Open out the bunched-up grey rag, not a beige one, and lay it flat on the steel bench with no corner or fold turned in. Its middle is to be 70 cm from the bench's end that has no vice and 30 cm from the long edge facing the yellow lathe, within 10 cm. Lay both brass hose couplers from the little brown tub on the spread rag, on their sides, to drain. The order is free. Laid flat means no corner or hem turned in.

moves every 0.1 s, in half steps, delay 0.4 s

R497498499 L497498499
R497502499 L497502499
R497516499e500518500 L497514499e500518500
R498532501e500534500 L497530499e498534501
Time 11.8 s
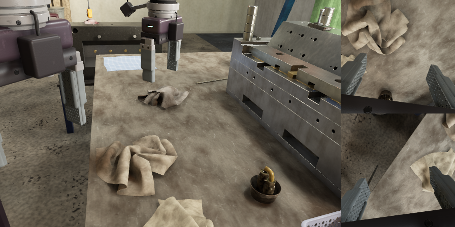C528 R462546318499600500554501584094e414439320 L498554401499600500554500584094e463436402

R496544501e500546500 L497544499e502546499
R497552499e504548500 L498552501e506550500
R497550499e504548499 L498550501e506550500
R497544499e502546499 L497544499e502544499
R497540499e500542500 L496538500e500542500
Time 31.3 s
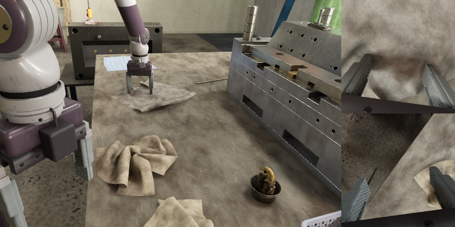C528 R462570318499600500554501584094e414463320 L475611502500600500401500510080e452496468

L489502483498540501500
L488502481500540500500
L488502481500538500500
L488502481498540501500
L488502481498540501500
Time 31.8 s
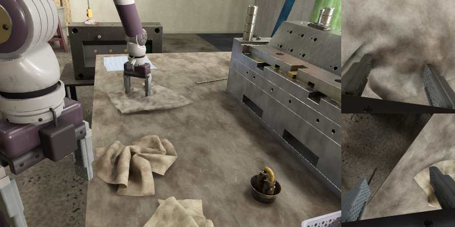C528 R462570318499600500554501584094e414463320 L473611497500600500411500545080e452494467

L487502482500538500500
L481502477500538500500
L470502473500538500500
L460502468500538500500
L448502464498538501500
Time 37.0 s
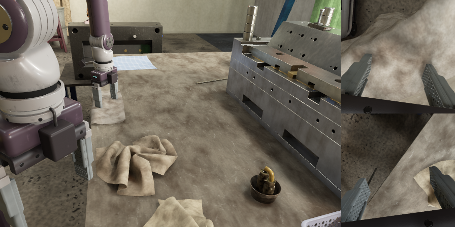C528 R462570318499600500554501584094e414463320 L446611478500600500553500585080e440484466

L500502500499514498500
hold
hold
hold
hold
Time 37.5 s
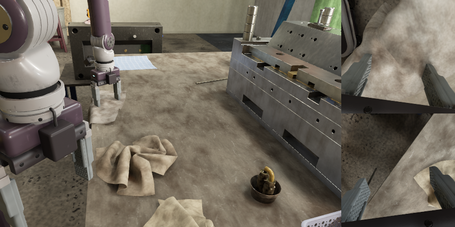C528 R462570318499600500554501584094e414463320 L447611479500600500572500569080e440484467

hold
hold
hold
hold
hold
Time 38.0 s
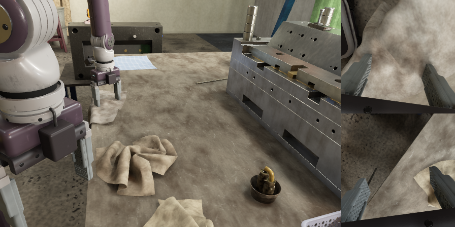C528 R462570318499600500554501584094e414463320 L447611479500600500573500569080e440484467

hold
hold
hold
hold
hold
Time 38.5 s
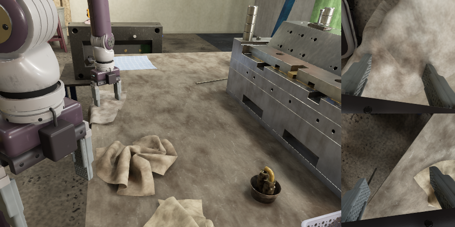C528 R462570318499600500554501584094e414463320 L447611479500600500573500569080e440484467

hold
hold
hold
hold
hold
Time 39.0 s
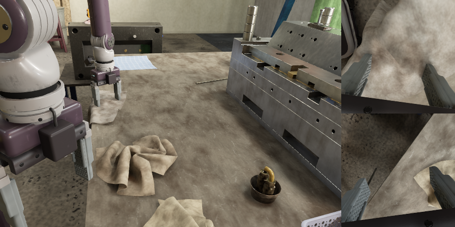C528 R462570318499600500554501584094e414463320 L447611479500600500573500569080e440484467

hold
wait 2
L499504498500508500500
L499502498500516500500
L500502500500526500500
L500502500500534500500
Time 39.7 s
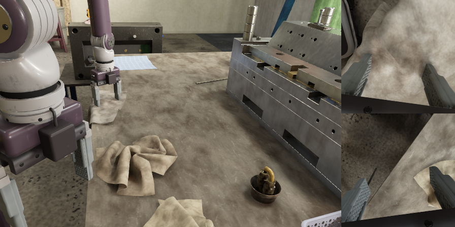C528 R462570318499600500554501584094e414463320 L447611479500600500573500568080e440484467

L500504500500536500500
L499502498500538500500
L499502498500538500500
L500504500500536500500
L500504500500530500500
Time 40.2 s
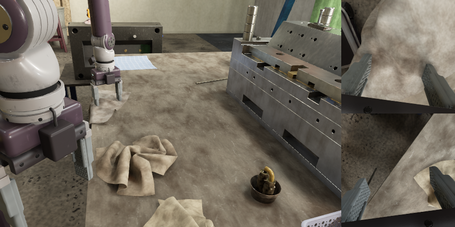C528 R462570318499600500554501584094e414463320 L447611479500600500589500546080e441484467

L499502498500522500500
L499502498500512500500
hold
hold
hold
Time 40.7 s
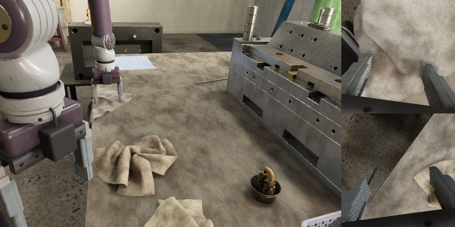C528 R462570318499600500554501584094e414463320 L448611479500600500598500522080e441484467

hold
hold
hold
hold
hold
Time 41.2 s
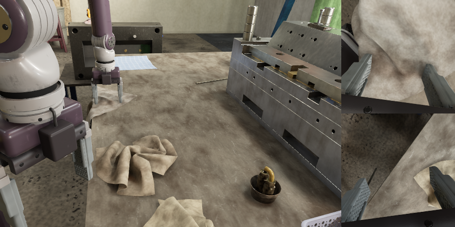C528 R462570318499600500554501584094e414463320 L448611479500600500598500520080e441484467

hold
hold
hold
hold
hold
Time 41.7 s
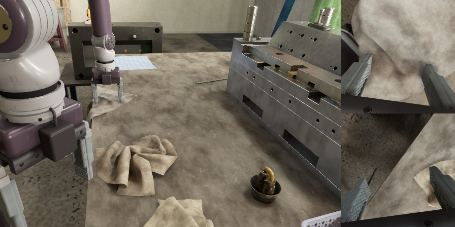C528 R462570318499600500554501584094e414463320 L448611479500600500598500520080e441484467

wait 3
L504502500
L518502502500502500500
L536504503500504500500
L553504505500504500500
L565502507500504500500
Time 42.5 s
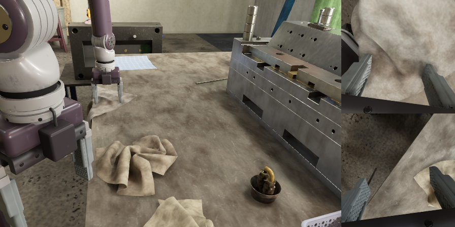C528 R462570318499600500554501584094e414463320 L448611479500600500598500520080e441484467

L567502508500504500500
L569502508500504500500
L569502506500504500500
L570502503500504500500
L570502503500504500500
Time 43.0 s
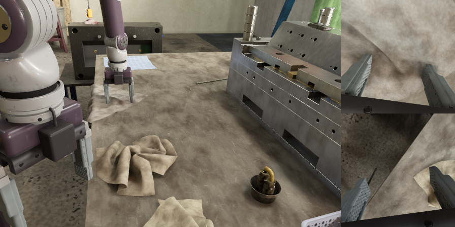C528 R462570318499600500554501584094e414463320 L464611481500600500599500516080e450486463

L572502502500504500500
L574502502500504500500
L572504498500506500500
L573504495502506499500
L573504495500506500500
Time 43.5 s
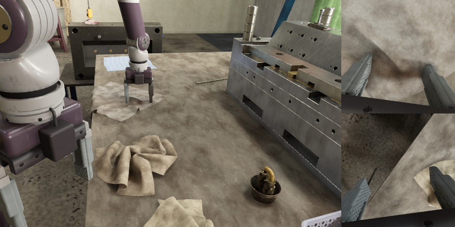C528 R462570318499600500554501584094e414463320 L483611482500600500599500512080e460490459

L575504495500508500500
L576502492500508500500
L577504490500508500500
L577504490500508500500
L575504488500508500500
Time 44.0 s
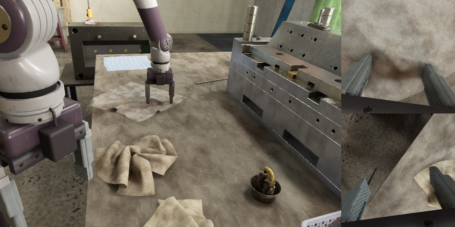C528 R462570318499600500554501584094e414463320 L503611480500600500600500506080e469497454

L569502491502508499500
L553502493
L535504495500502500500
L514504497
hold
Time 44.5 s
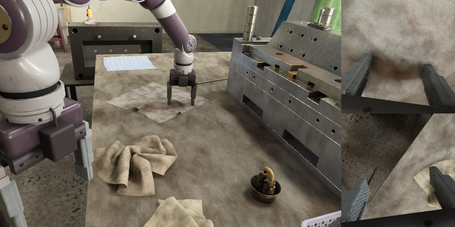C528 R462570318499600500554501584094e414463320 L522610478500600500600500498080e476508448

hold
L488472492
L478448483500496500494
L472446477500484500500
L468464472500470500490
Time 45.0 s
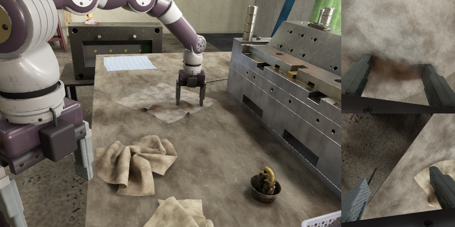C528 R462570318499600500554501584094e414463320 L526610477500600500600500498080e478512447

L470476473500462500500
L473486474500458500494
L473492474498460501500
L474492476498462501495
L474492476498460501500
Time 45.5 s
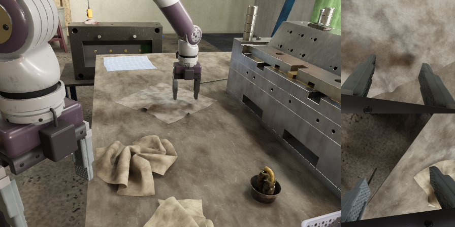C528 R462570317499600500554501584094e414463320 L519601471501600501598499520062e476495445

L474490476500460500494
L473492474500462500500
L475492475498462501494
L475492475498460501500
L474494476500460500495
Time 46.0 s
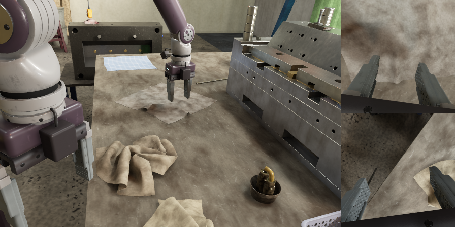C528 R462570318499600500554501584094e414463320 L512599465500600500584499555051e474488442

L473500474500462500500
L472512472498462501500
L475532473498466501500
L475548473500470500500
L479548478500476500500
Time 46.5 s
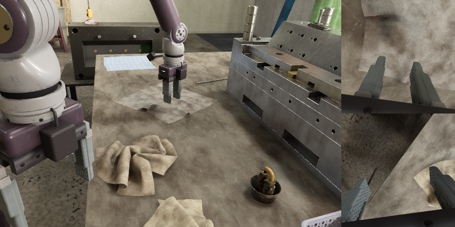C528 R462570318499600500554501584094e414463320 L506599458501600500558499581040e472482439

L485536484500484500500
L490520491
hold
hold
hold
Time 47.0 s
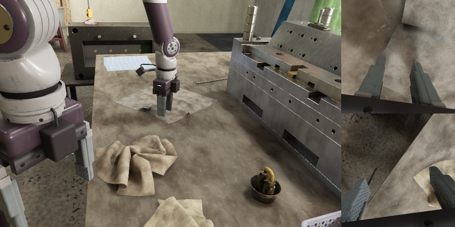C528 R462570318499600500554501584094e414463320 L501609453500600500539500592040e475488439

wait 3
L498500501
L498502501499498498500
hold
L497502499500500500500
hold
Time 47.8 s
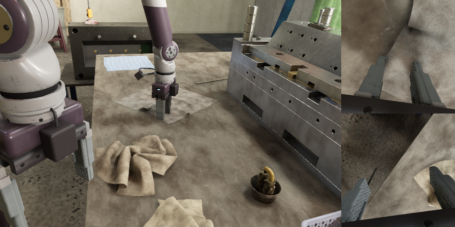C528 R462570318499600500554501584094e414463320 L501610453500600500539500592040e475489439

L500502496500502500500
L506502489500504500500
L512502480500506500500
L515502473500508500500
L515502471500508500500
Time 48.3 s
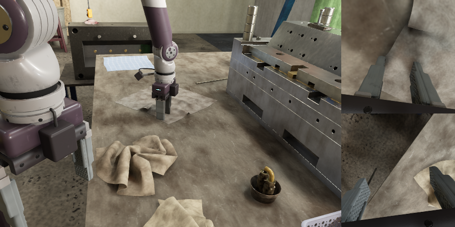C528 R462570318499600500554501584094e414463320 L501611452500600500539500592040e475489439

L512502476500508500500
L507502484
L502502493
hold
hold
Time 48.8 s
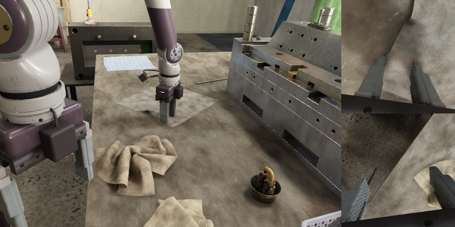C528 R462570317499600500554501584094e414463320 L505611447500600500545500589040e477490435

L497474499
L496452500502496499500
L490456502502482499500
L484474504500468500500
L483486506500462500500
L483492506500462500500
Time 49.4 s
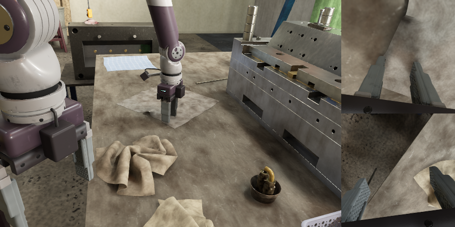C528 R462570318499600500554501584094e414463320 L505605446500600500543500590040e476485433

L483492506500462500500
L483492506500462500500
L483494506500462500500
L483494506500462500500
L484494508500462500500
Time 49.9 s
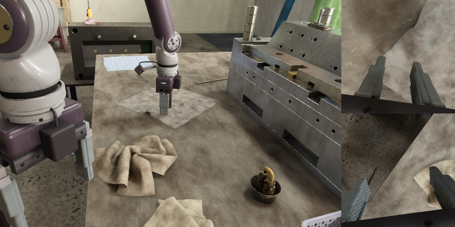C528 R462570318499600500554501584094e414463320 L501602448500600500509500600040e473481434

L484494508500462500500
L483494506500462500500
L481494507500462500500
L481494507499462498500
L483492506499462498500
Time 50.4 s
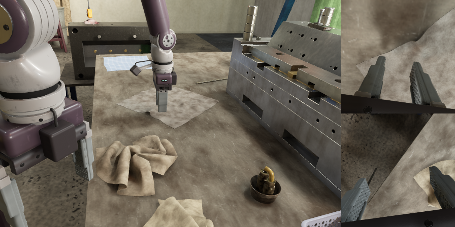C528 R462570318499600500554501584094e414463320 L498601450500600500473500596040e471480436

L483492506500462500500
L483494506500462500500
L483494506500462500500
L483494506500462500500
L483494506500462500500
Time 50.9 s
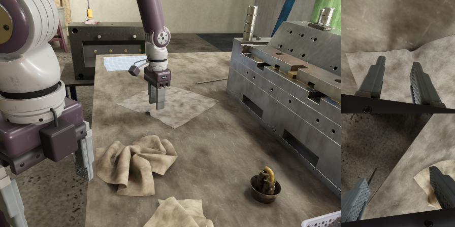C528 R462570318499600500554501584094e414463320 L494600452500600500444500583040e469478438

L483494506500462500500
L487494505500470500500
L491496504500480500500
L494498502500490500500
hold
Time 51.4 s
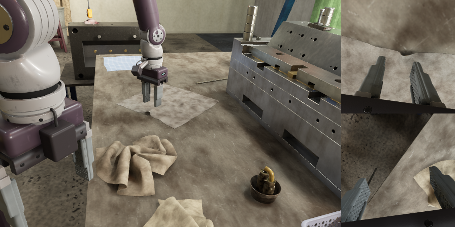C528 R462570318499600500554501584094e414463320 L490599454500600500418500557040e466476440

hold
L498508501
L498522505
L497536508
L497542508
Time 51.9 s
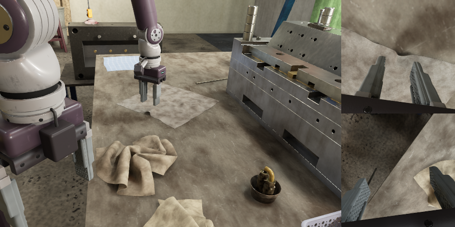C528 R462570318499600500554501584094e414463320 L489599455500600500413500549040e466476440

L498538507
L498526505
L496510501
hold
L497498499
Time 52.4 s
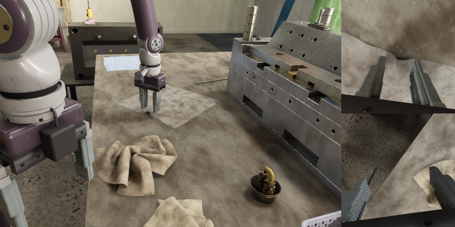C528 R462570318499600500554501584094e414463320 L489608457500600500413500549040e469484443

hold
hold
hold
L498500501
hold
L497500499500500500509
